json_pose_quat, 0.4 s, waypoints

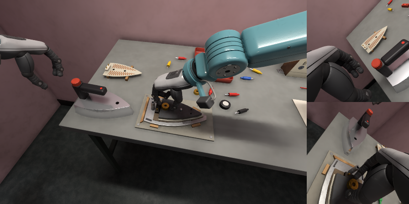R 486 -75 852, -1 -1 -100, 57 82 -1, 16, tips 15 25 125, 16 68 125, 6 43 74. L 546 245 937, 0 0 -100, -94 35 0, 38, tips 15 -20 125, 24 -73 126, 7 -74 126. Base. Camera 212 -8 1205, 63 -7 -77, -10 -99 0
{"right": {"position": [0.486, -0.075, 0.852], "rotation": [0.001, -0.298, -0.955, 0.005], "gripper": 0.016, "thumb": [0.015, 0.025, 0.125], "index": [0.016, 0.068, 0.125], "middle": [0.006, 0.043, 0.074]}, "left": {"position": [0.546, 0.245, 0.937], "rotation": [0.002, -0.569, 0.822, 0.001], "gripper": 0.038, "thumb": [0.015, -0.020, 0.125], "index": [0.024, -0.073, 0.126], "middle": [0.007, -0.074, 0.126]}, "base": [0.000, 0.000, 0.000]}

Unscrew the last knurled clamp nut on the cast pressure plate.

{"right": {"position": [0.488, -0.074, 0.852], "rotation": [-0.002, -0.609, -0.793, 0.004], "thumb": [0.015, 0.025, 0.124], "index": [0.015, 0.068, 0.125]}, "left": {"position": [0.546, 0.244, 0.937], "middle": [0.008, -0.074, 0.126]}}
